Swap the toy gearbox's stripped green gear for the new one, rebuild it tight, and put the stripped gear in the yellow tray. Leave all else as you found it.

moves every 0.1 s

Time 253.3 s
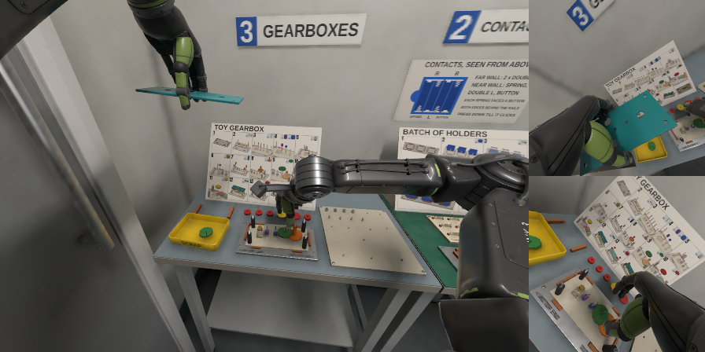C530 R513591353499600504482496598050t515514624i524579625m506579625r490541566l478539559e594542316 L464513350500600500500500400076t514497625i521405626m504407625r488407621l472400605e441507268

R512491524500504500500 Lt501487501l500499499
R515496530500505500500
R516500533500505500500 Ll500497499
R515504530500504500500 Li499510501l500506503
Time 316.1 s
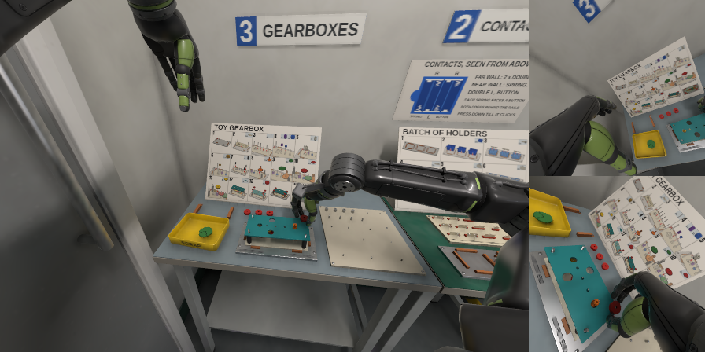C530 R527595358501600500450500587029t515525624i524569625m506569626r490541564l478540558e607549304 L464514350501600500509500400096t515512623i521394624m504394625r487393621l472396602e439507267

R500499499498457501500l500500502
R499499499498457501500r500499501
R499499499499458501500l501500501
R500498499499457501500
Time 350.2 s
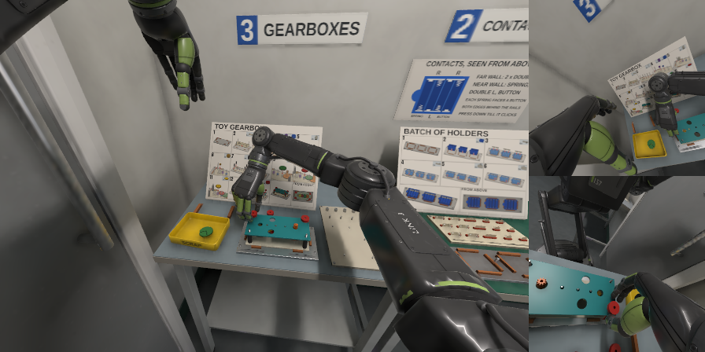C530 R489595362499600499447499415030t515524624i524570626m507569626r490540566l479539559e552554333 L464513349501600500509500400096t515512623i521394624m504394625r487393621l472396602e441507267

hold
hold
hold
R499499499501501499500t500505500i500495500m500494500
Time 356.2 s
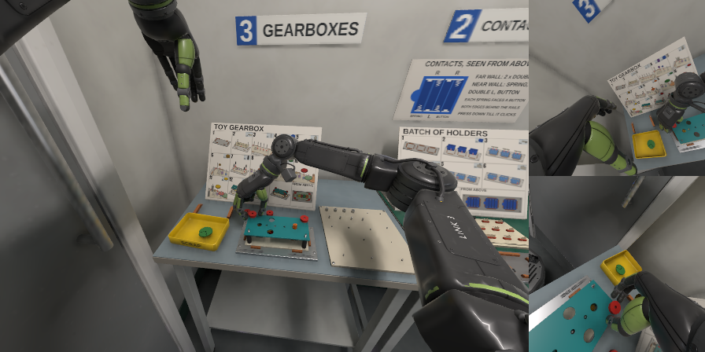C530 R489594362501600500403501476030t515524625i524570625m506569625r491540566l479539559e573552329 L464513349500600500509500400096t515512623i521394624m504394625r487393621l472396602e439507267

R499499500499445501500
R499499500499445500500e443501510
R500499499499459500500
R500498498500481499500
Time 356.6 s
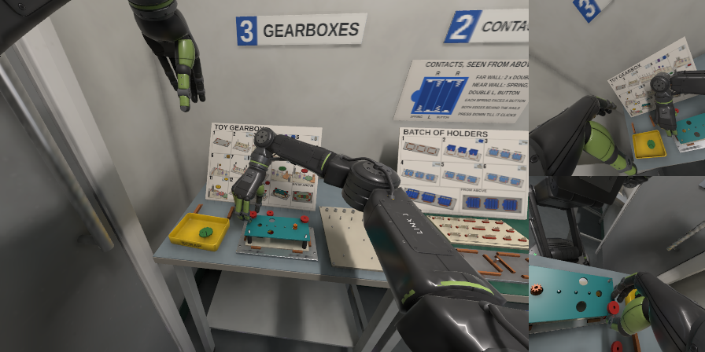C530 R489595362499600500444499417030t515524625i524570625m506569625r491540566l479539559e553554333 L464514349501600500509500400096t515512623i521394624m504394625r487393621l472396602e439507267

hold
hold
Rt500503499
Rt500506499i500496500m500496500
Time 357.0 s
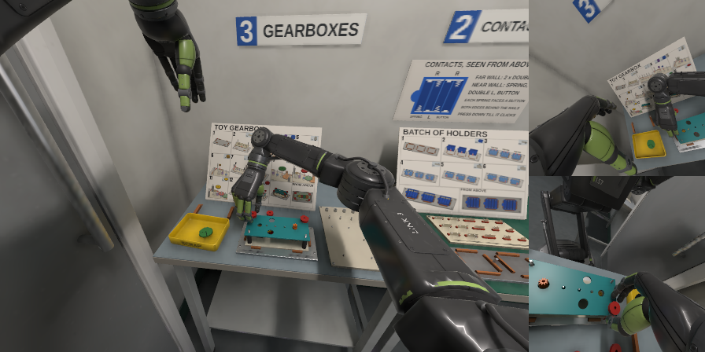C530 R489595362500600500447500415030t515525625i524570625m506569625r491540566l479539559e551554333 L464514349500600500509500400096t515512623i521394624m504394625r487393621l472396602e439507267

R499498500500501500500t500506500
R500498500500502500500t500499500i500496500m500496500
R500499499500503500500i500496500m500496500
R500499498501506500500i500496500m500496500
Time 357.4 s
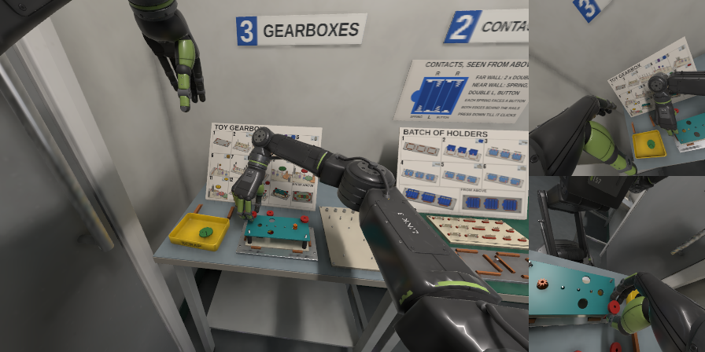C530 R489595362500600500445500416023t515527624i524565625m506564625r491540566l479539559e552554333 L464514349501600500509500400096t515512623i521394624m504394625r487393621l472396602e439507267

R500499498501510500500t501508498i499499499m500498499r500500499
R500499498501521500500t502516497i499497499m500496498r500500497l500500497
R500500498501532500500t502517496i499496498m500495497e534499495
R500500498501542500500t501512497r499500497l501500497
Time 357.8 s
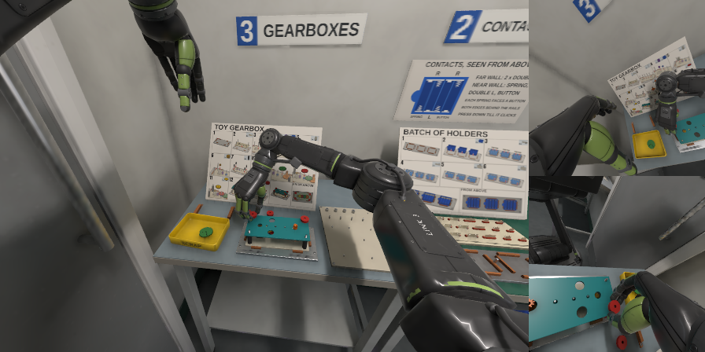C530 R489595362501600501422501437018t515531624i523563625m506563625r491540564l479539557e562554332 L464514349501600500509500400096t515512623i521394624m504394625r487393621l472396602e440507267

R499500497501549500500r499500497l501501498
R499501497501550500500t502512497i499495499m499494498r500500497l501501498e540491486
R499501498501549500500t503516495i499494498m499492497r500500497l500500498
R500501498501546500500r500500497l500500498e522482488
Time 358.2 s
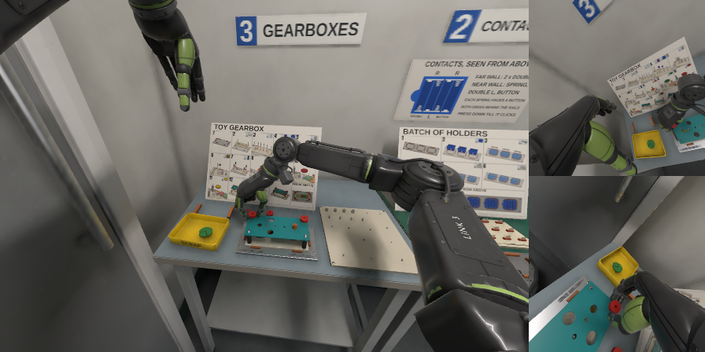C530 R489595362501600500400501505017t514531624i523562624m506563624r490540561l479540555e578550327 L464513349501600500509500400096t515512623i521394624m504394625r487393621l472396602e439507267

R500501498501542500500i499493498m500492497l500500498
R500501499501541499500r500501497l500501498
R500501499502540499500
R500501499502540499500e490481500
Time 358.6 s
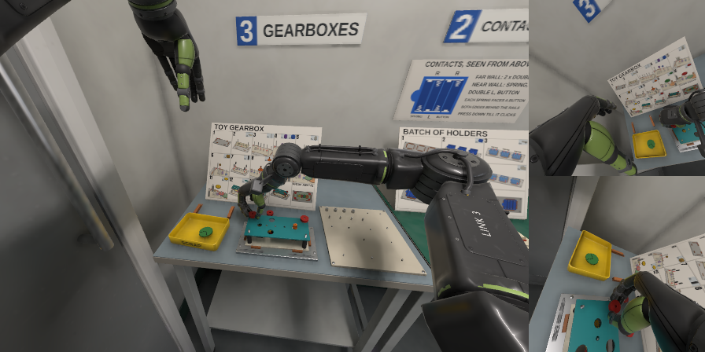C530 R489595362500600500421500561017t514531624i524563624m506563624r490541557l479541552e581543324 L464513350501600500509500400096t515512623i521394624m504394625r487393621l472396602e440507267

R500501499502543499500r500501499l500501499
R500500500502547499500
R500500500502550499500e463484509
R501499500502551498500r499501499
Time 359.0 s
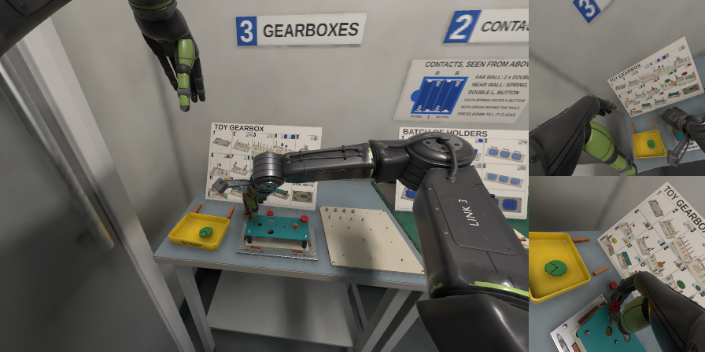C530 R489595362499600500477500597017t515531623i524563624m506563624r490542557l478542551e571535326 L464514350501600500509500400096t515512623i521394624m504394625r487393621l472396602e440507267

R501498500502552498500
R500498500502552499500e450493506
R500498500502552499500
R500497500502551499500t501514496i499493498m500493498r500501500e452498501
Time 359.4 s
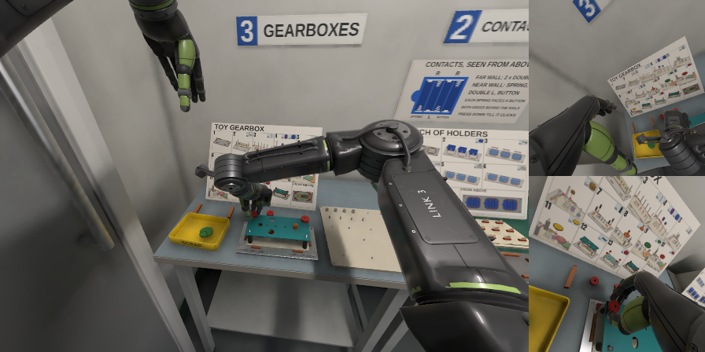C530 R489595362499600500552500586017t515531624i524563624m506563624r490542556l478542551e551532329 L464514350501600500509500400096t515512623i521394624m504394625r487393621l472396602e440507267

R500498500501551499500t501516495m500492497e453494497
R500497500501551499500e455492493
R500497499502551499500e459498493
R500497499502551499500t502516495e464507495
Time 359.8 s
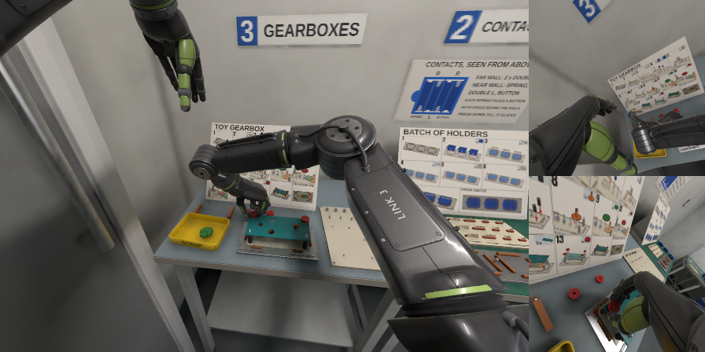C530 R489596362500600500594500534017t514531624i524562624m506563625r490543556l478542551e532530327 L464514349501600500509500400096t515512623i521394624m504394625r487393621l472396602e440507267

R499497499501537499500
R499498499501516500500
R500498499
R500498499500500500500t503513496m500493497
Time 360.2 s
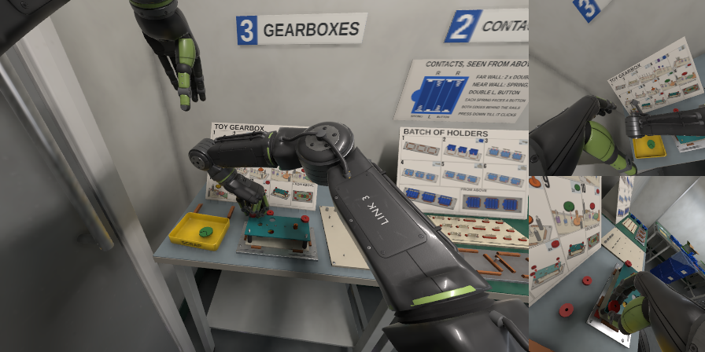C530 R489595362500600501600500491017t514531624i524562625m506563625r490543556l478542551e527533326 L464513349501600500509500400096t515512623i521394624m504394625r487393621l472396602e440507267

Rt503510498i499495499m500494498
hold
R500499499500496500500t501505499i499498499m500497499
R500499499500489500500t499500500i500500499m500500499
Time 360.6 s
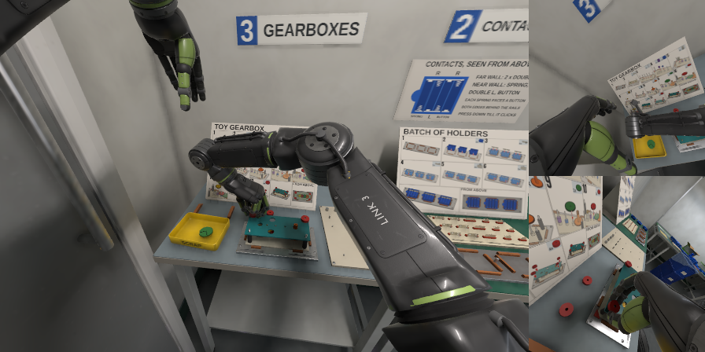C530 R489595362500600500600500492018t515531624i524563625m506564625r490543556l478542551e527533326 L464513349501600500509500400096t515512623i521394624m504394625r487393621l472396602e440507267

R501498499500475500500t499498500i500502500m500502500
R501498499499459500500t499496500i500504500m500504500e521482498
R501498499499449500500t499497499
R501498499499446500500i500502500
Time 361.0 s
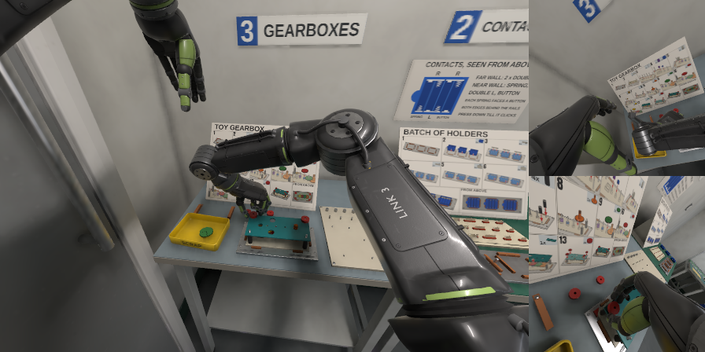C530 R489595362500600500593500538025t514527624i524566625m506567625r490543556l478542551e536527326 L464514349501600500509500400096t515512623i521394624m504394625r487393621l472396602e440507267

R500498499498446500500e541489498
R500499499498446500500
R500499498498446500500t500501500e549499497
R499499498498446501500
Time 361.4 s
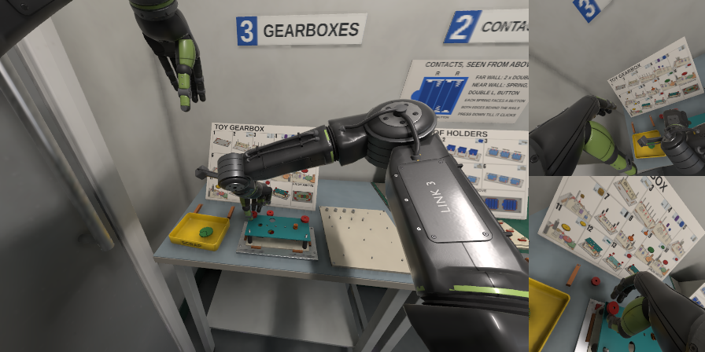C530 R489595362501600500525500597027t514526623i524567625m506568625r490543556l478542551e555524325 L464514349501600500509500400096t515512623i521394624m504394625r487393621l472396602e440507267

R499500499498447501500e551512495
R500501499498447501500t500499500i500501500m500501500r500500503l500500502
R500500498499451501500t501499501r500500504l500499503
R499499499499457501500t501498501r500499504e528516496
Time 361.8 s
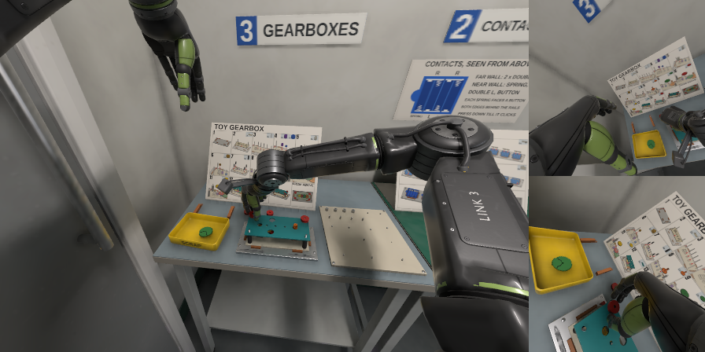C530 R489594362501600500449500586028t514526624i524568625m506569625r490543559l478541553e574530323 L464513350501600500509500400096t515512623i521394624m504394625r487393621l472396602e440507267

R499500499498461501500i500501501r500497504l501498505
R499499499498462501500r500497504l501499503
R499499499499462501500r500499504l500500503e509528505
R499499499499462501500r500500502l500500502e502536509
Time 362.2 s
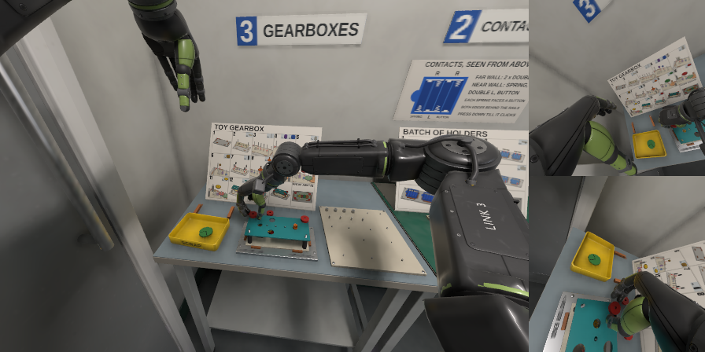C530 R489594362500600501410500544030t515524624i524569626m506569625r490540564l478540557e580539323 L464514350501600500509500400096t515512623i521394624m504394625r487393621l472396602e439507267

R500499499499460500500r500500502e494537511
R500498499499456500500
R500498499499453500500l501500501
R500499499499449501500r500500501
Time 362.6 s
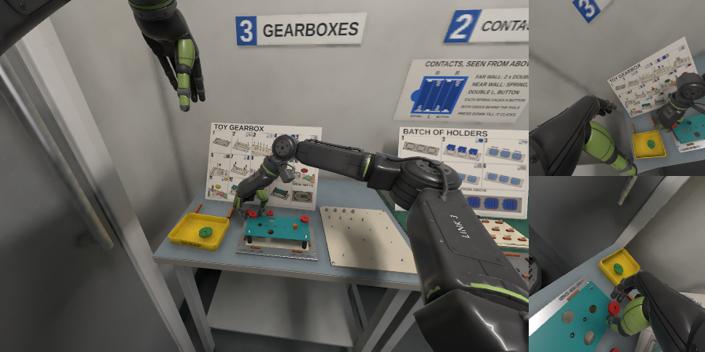C530 R489594362501600500400501491030t515524624i524569626m506569625r490540565l478540559e574551328 L464513349500600500509500400096t515512623i521394624m504394625r487393621l472396602e439507267

R500499499499446501500l500499501
R500499499499445500500
R500499499499453500500e448501508
R499499499500474499500
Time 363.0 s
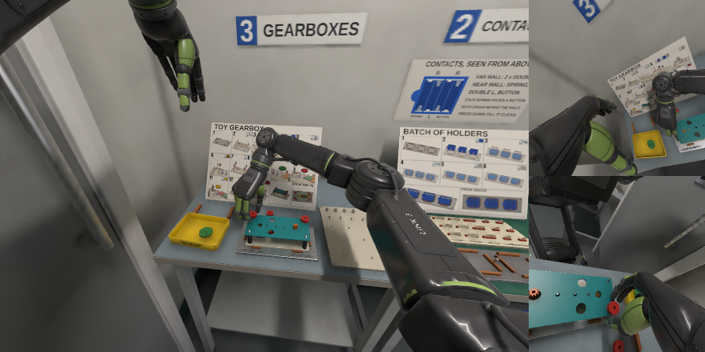C530 R489595362499600500441499419030t515524624i524569626m506569625r490540566l478539560e554554333 L464514349501600500509500400096t515512623i521394624m504394625r487393621l472396602e440507267

Rl501500500
hold
hold
hold
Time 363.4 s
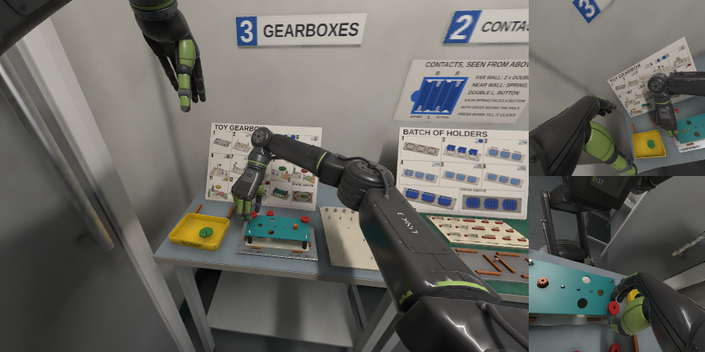C530 R489595362500600500447500415030t515524624i524569626m506569625r490540566l479539560e551554333 L464514349501600500509500400096t515512623i521394624m504394625r487393621l472396602e439507267

R500499499t500504500i500495500m500496500
R500499499500501500500t500506500i500494500m500495500
R500499499500502500500i500493500m500495500
R500499498500503500500t500502500m500496500
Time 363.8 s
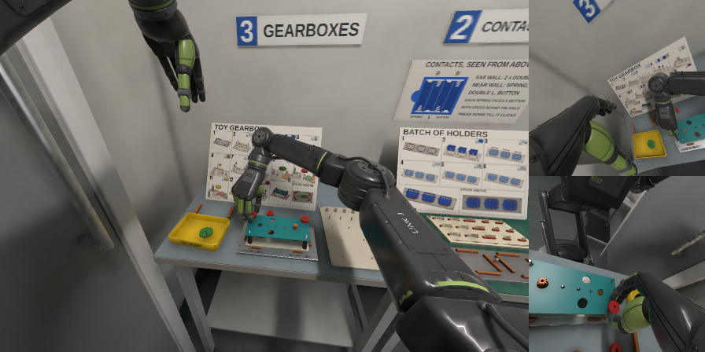C530 R489595362500600500446500416021t515528625i524563626m506564625r490540566l479539560e552554333 L464514349501600500509500400096t515512623i521394624m504394625r487393621l472396602e439507267

R500499498500505500500t500505499i499497499m500499499r500500499l500500499
R500499498500510500500t501512497i499495498m500496498r500500497l500500498
R500500498501521500500t502519494i499492497m499493497l501500497
R500500498501532500500t503518494i499492497r500500497e534498495
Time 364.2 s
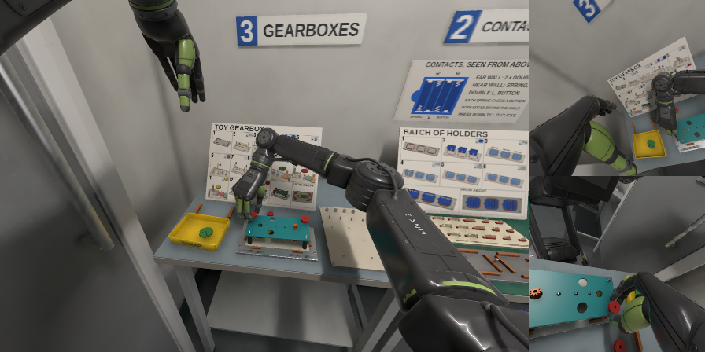C530 R490595362500600500432501427017t514530624i524562625m506563625r490540564l479539558e558554333 L464514349501600500509500400096t515512623i521394624m504394625r487393621l472396602e440507267

R500500498501542500500t503519494i498491497m499492497r500500497l501501497
R499500497501549499500m500492497r500500497
R499501497501551499500r500500497l500500498e540491486
R499501498502549500500t504518494r500500497l500500498e532484486
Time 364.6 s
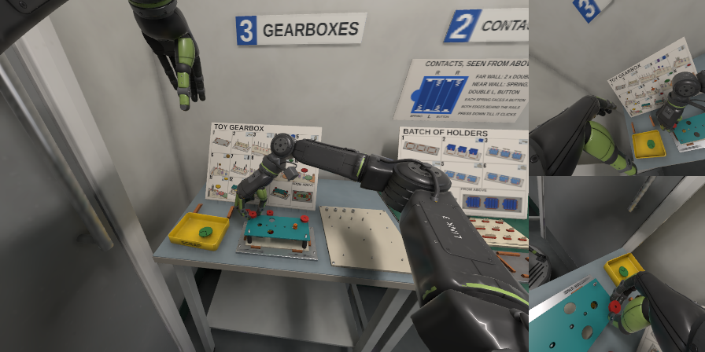C530 R489595362501600500401501487017t513530624i523561625m506563625r490540561l479540555e575551328 L464513349500600500509500400096t515512623i521394624m504394625r487393621l472396602e439507267

R500501498502546500500
R500501498501542500500t505518494r500501498l500501498e513483491
R500501499501540500500
R500501499502540499500
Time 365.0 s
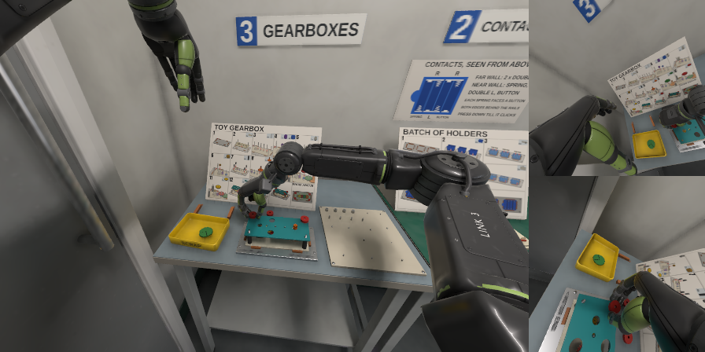C530 R489595362500600500409500542017t514531624i523562625m506563625r490540558l479540553e582544324 L464514349501600500509500400096t515512623i521394624m504394625r487393621l472396602e439507267

R500501499502541499500i499490497r500501499l500501499e490482500
R500500499501543499500
R500500499501547499500e472481506
R500500500502550498500t503517495r499501499l500501499
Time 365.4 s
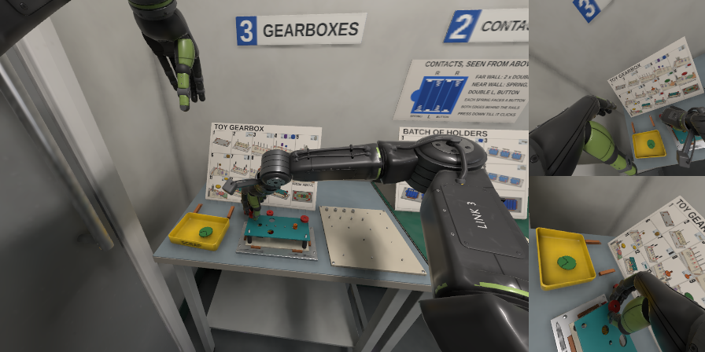C530 R489595362499600499459500591016t515531624i524562625m506563625r490541557l478541552e575536325 L464513349501600500509500400096t515512623i521394624m504394625r487393621l472396602e440507267

R500499500502551498500
R500499500502552498500e452490508
R500498500502552498500r500501499
R500497500502552498500
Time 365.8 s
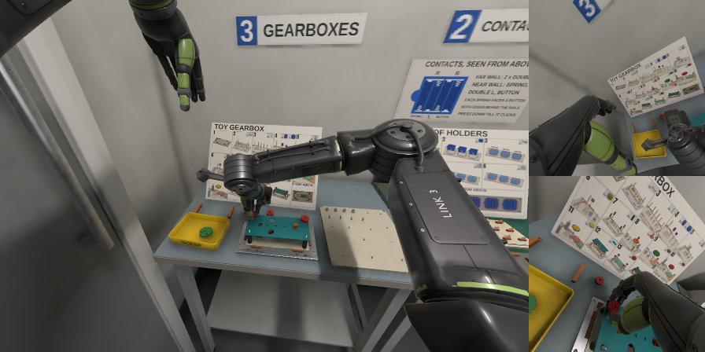C530 R489595362499600500534501594017t515530624i524561625m506562625r490542556l478542551e556532328 L464513350501600500509500400096t515512623i521394624m504394625r487393621l472396602e440507267

R500498499502551498500e452499502
R500497499502551498500e453494497
R500497499501551499500e455494494
R499497500502551499500e460500493
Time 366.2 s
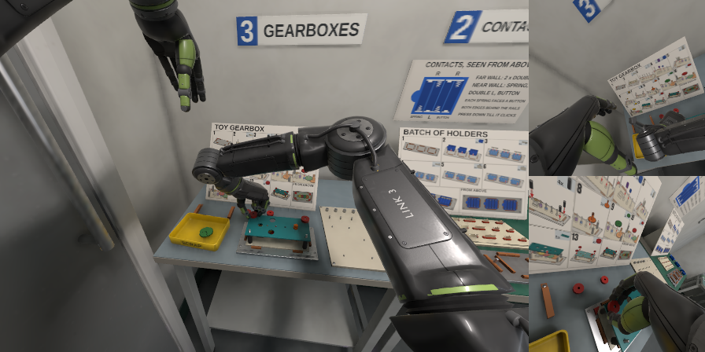C530 R489596362500600500590500543017t515530624i524561625m506562625r490543556l478542551e536530328 L464514349501600500509500400096t515512623i521394624m504394625r487393621l472396602e440507267

R499497500502551499500e463506494
R499497499501537500500
R500497499501517500500
R500498499
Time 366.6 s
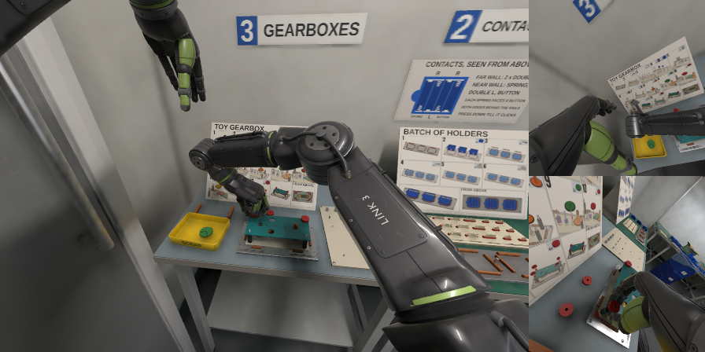C530 R489595362500600500600500491016t515531624i524562625m506563625r490543556l478542551e526533326 L464513349501600500509500400096t515512623i521394624m504394625r487393621l472396602e440507267

hold
Rt503517495
R500498499500495500500t501508498i499495499m500496499
R500498499500489500500t500499500i500501500m500501500
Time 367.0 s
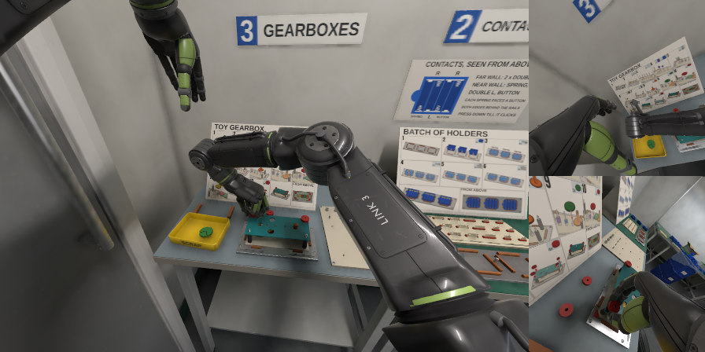C530 R489595362500600500600500493017t515531624i524562626m506563625r490543556l478542551e527532326 L464513349501600500509500400096t515512623i521394624m504394625r487393621l472396602e440507267

R500498499499476500500t500498500i500502500m500502500e510488498
R501499500499459500500t500496500i500504500m500504500
R501498499499449500500t500495500i500507500m500506500r500499502l500499502
R501498498498446500500t499495500m500504500r500499504l500499503e536484498
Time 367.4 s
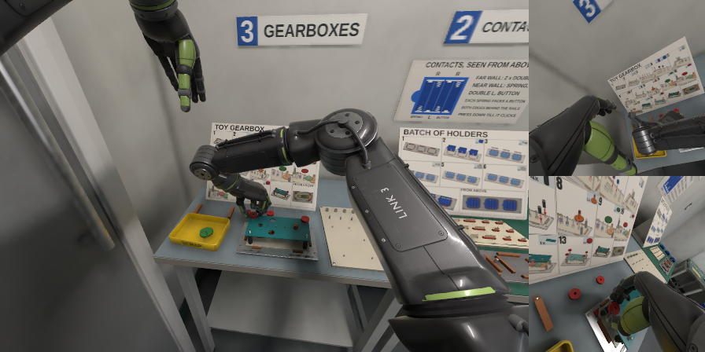C530 R489595362500600500589500547026t515526624i525566626m506567625r490542556l478542551e536527326 L464514349501600500509500400096t515512623i521394624m504394625r487393621l472396602e440507267

R500498499498445500500i499503500r500497505l501498506
R500499499499445500500t500499500r500499506l501499503e546493497
R500500498499446501500t500501500l501498503
R500500498498446501500r500501503l501499503
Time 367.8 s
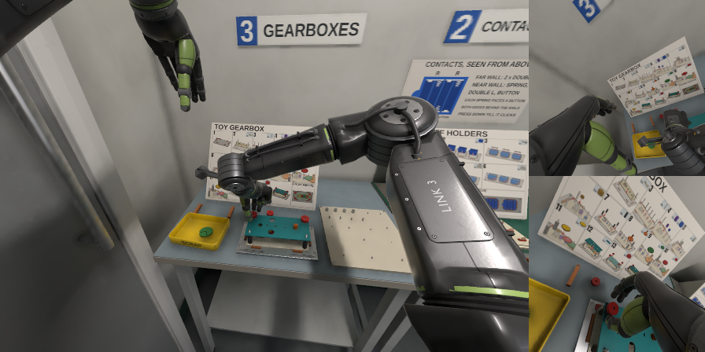C530 R489595362501600500525500597031t515523624i524570626m506569625r490540563l479540556e555523325 L464513350501600500509500400096t515512623i521394624m504394625r487393621l472396602e440507267

R499500498498447500500r500500502e550512496
R499500498498448500500r500500502l500500502
R499499499498451501500e538516494
R500500499498457501500r500500501l500500501
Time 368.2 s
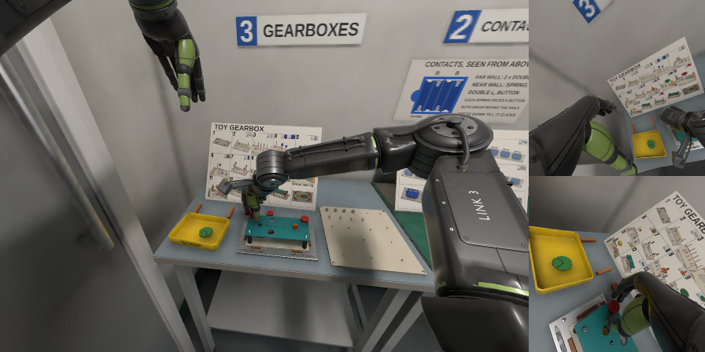C530 R489595362501600500457501590030t515524624i524569626m506569625r490540565l479539559e574529323 L464513350501600500509500400096t515512623i521394624m504394625r487393621l472396602e440507267

R500499499499461501500
R499499499498463501500
R499499499498463501500e509527505
R499499499499463501500e503535509
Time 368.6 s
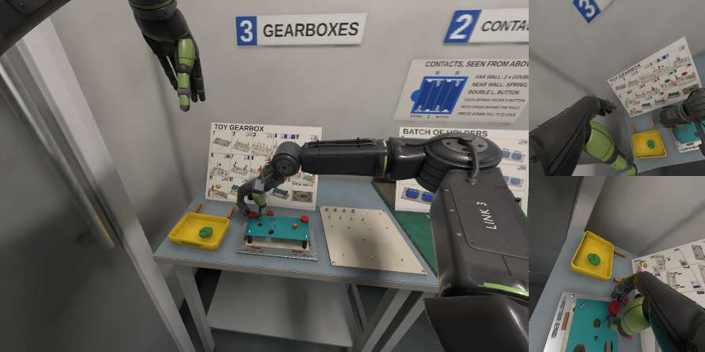C530 R489594362501600500411501545030t515524624i524569626m506569625r490540566l479539560e580538323 L464513349501600500509500400096t515512623i521394624m504394625r487393621l472396602e440507267

R500499499499460501500e496539511
R500499499499457500500
R500499499499453500500
R500498499499449501500
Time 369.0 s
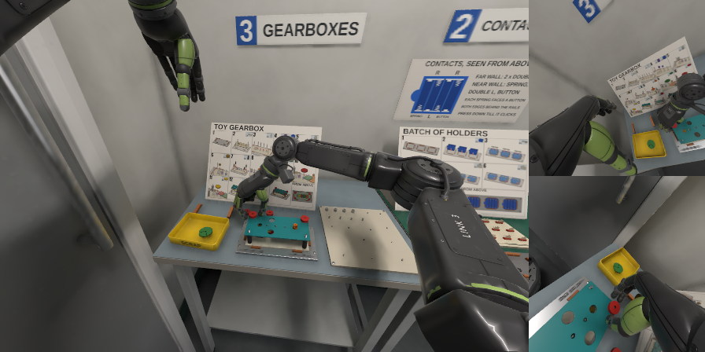C530 R489594362501600500400501493030t515524624i524569626m506569625r490540566l479539560e574550328 L464513349500600500509500400096t515512623i521394624m504394625r487393621l472396602e440507267

R500499499499446501500
R500499499499445500500
R499499499499452500500e448500507
R499499499500473500500
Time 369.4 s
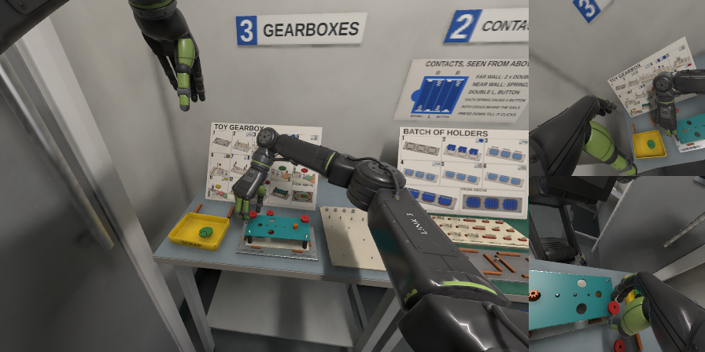C530 R489595362499600500441499420030t515524624i524569626m506569625r490540566l479539560e554553333 L464513349501600500509500400096t515512623i521394624m504394625r487393621l472396602e440507267

R500498499501491499500
hold
hold
Rt500505500i500494500m500495500
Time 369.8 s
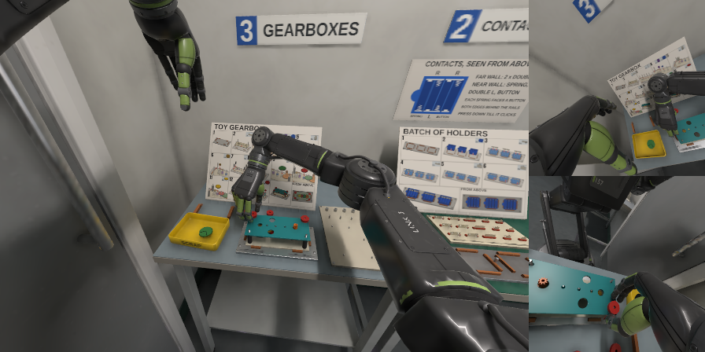C530 R489595362500600500447500415030t515524624i524569626m506569625r490540566l479539560e551553333 L464513349500600500509500400096t515512623i521394624m504394625r487393621l472396602e440507267

hold
R500499498500502499500t500505500i500494500m500495500
R500499498500503500500t500505500i500496500m500496500
R500499498500506500500t501504499i500498499m500499499
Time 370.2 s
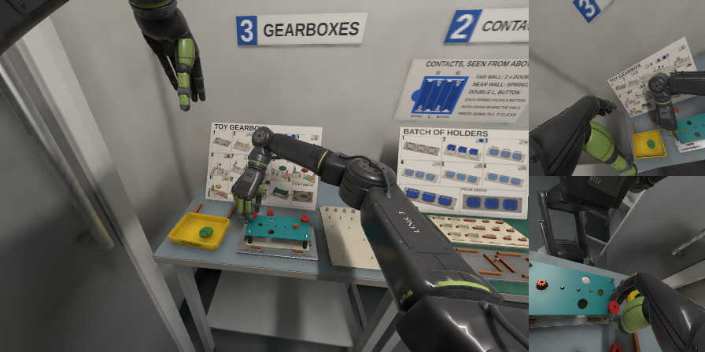C530 R489595362500600500445500416020t514528625i524563626m506564626r490540566l479539560e552553333 L464513349501600500509500400096t515512623i521394624m504394625r487393621l472396602e440507267

R500499498500510500500t501511497i499495498m500496498r500500498l500500498
R500500498501521500500t502517494i499492497m500493497r500500497l501500497
R499500498501533500500t503518494m500493497
R499500497501542500500t503518494i499491497m500492497r500500497l501501497e542496491
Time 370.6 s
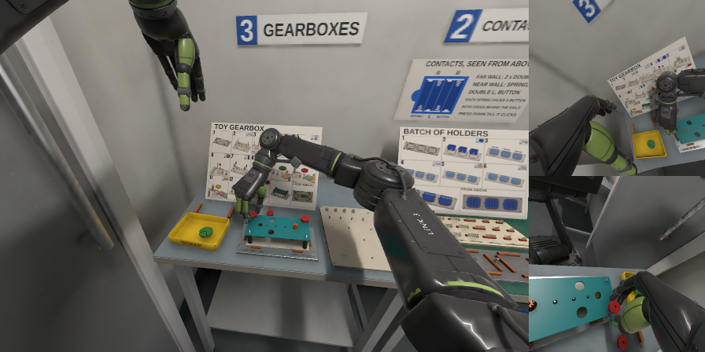C530 R489595362501600500422501437017t514530624i524561625m506562625r490540563l479539557e562553332 L464513349501600500509500400096t515512623i521394624m504394625r487393621l472396602e440507267

R500500497501548499500r500500497
R500500497501550499500i498492498l500500498
R499501497502550500500t505518495r500500497l500500498e532486486
R500501497502546500500
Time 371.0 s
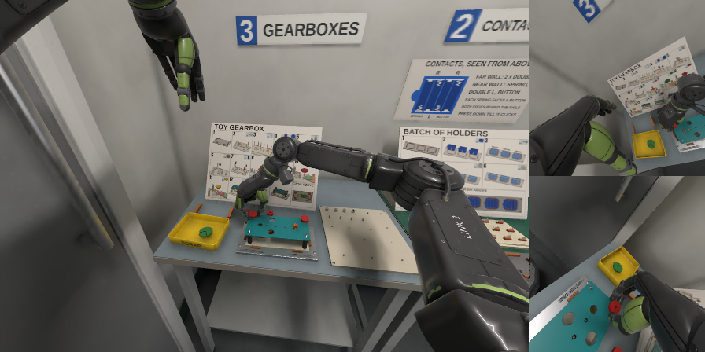C530 R489595362501600500400501496017t513530624i524561625m507563625r490540561l479540555e578549326 L464513349501600500509500400096t515512623i521394624m504394625r487393621l472396602e440507267

R500501498501542500500r500501497l500501498e512481491
R500501498501541500500
R500501498502540499500
R500501498502540499500r500501498l500501499e490482500
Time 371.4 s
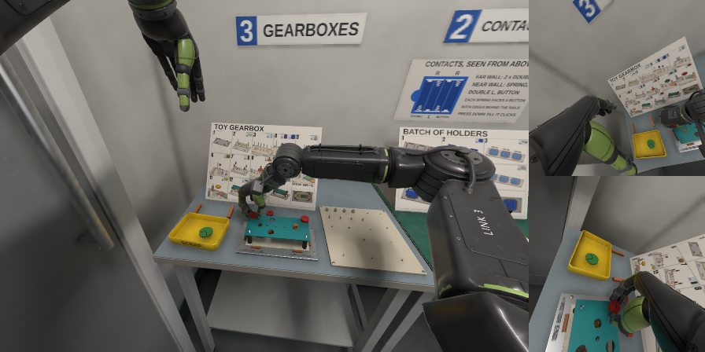C530 R489595362500600500421500561017t514531624i524562625m507563625r490541558l479541552e581541324 L464513349501600500509500400096t515512623i521394624m504394625r487393621l472396602e440507267

R500501499501543499500
R500500499501547499500
R500500499502550499500t504517495i498490497r499501499l500501499e463483508
R500499499502551498500
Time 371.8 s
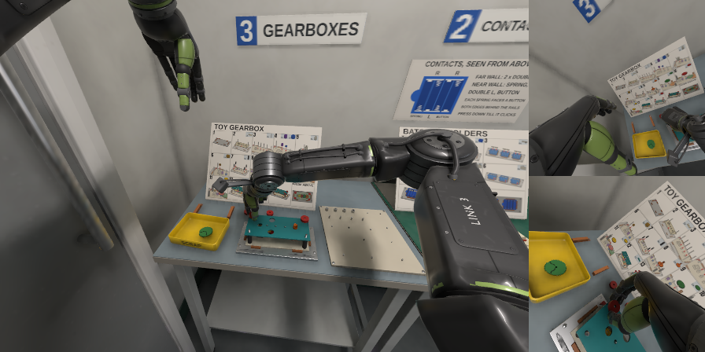C530 R489595361499600500477500597017t515531624i524562626m507563625r490542556l478542551e570534326 L464513350501600500509500400096t515512623i521394624m504394625r487393621l472396602e440507267

R500499500502552498500
R500499500502552498500e450493506
R500498500502552499500
R500498500502552499500
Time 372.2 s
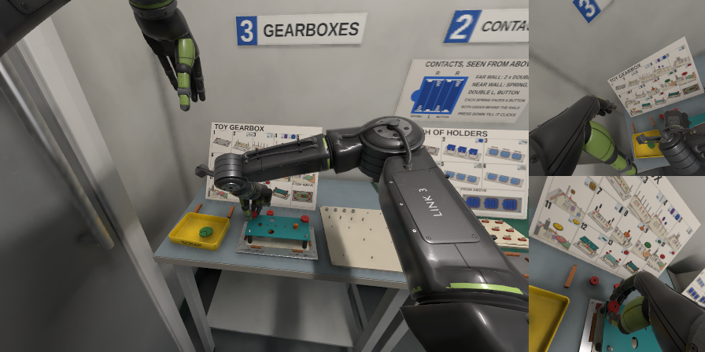C530 R489595362499600500552500586017t516530624i523562626m507562625r490542556l478542551e550531329 L464513350501600500509500400096t515512623i521394624m504394625r487393621l472396602e440507267

R500498499501551498500e453498498
R500497499501551498500e454492493
R499497499502551499500e459499494
R499497499502551499500
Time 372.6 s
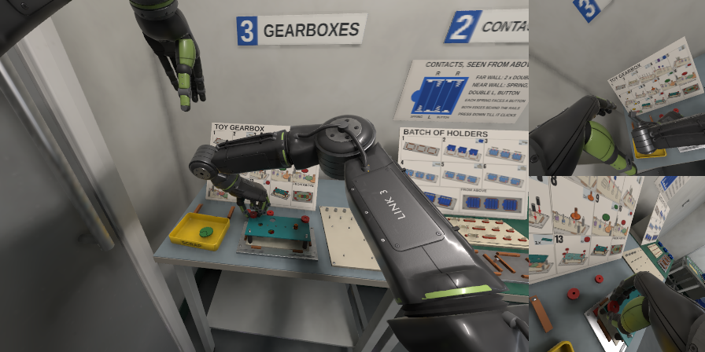C530 R489596362500600500597500525017t516530624i523562626m507562625r490542556l478542551e532531327 L464514349501600500509500400096t515512623i521394624m504394625r487393621l472396602e440507267

R499497499501537499500
R500498499501516500500t501517495i499490497r500501500
R500498499
hold
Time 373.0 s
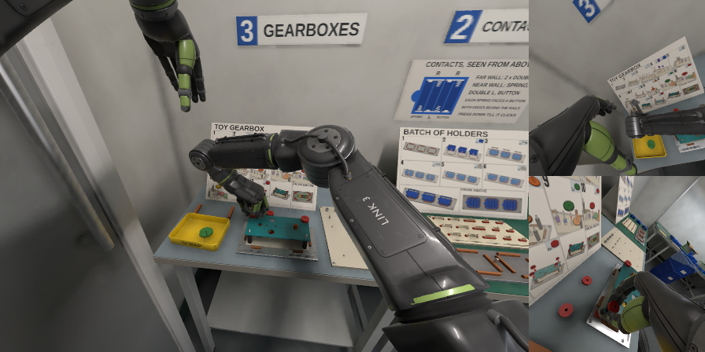C530 R489596362500600500600500491017t515531624i524562626m507562625r490543556l478542551e527534327 L464514349501600500509500400096t515512623i521394624m504394625r487393621l472396602e440507267

Rt502515495i498491497m499493497
Rt501512497i499493498m499494498
R500498499500495500500t500505499i499497499m500498499
R500498499500487500500t500499500i500501500m501501500
